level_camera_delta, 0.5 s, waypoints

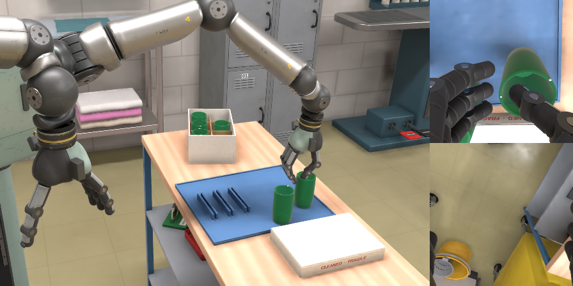R -240 517 745, 0 100 0, 66 0 75, 126, tips 0 -75 145, 23 74 147, 0 74 147, -23 74 147. L 258 720 1282, -10 99 -2, 98 10 16, 15, tips 0 17 145, 23 -15 147, 0 -16 147, -23 -15 146. Base. Camera 1569, 1 44 90, 100 -3 0

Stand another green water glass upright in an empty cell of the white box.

R500500500500500500500 L499500500500500500489t500495500i500505500m500505500r500505500 B500500500
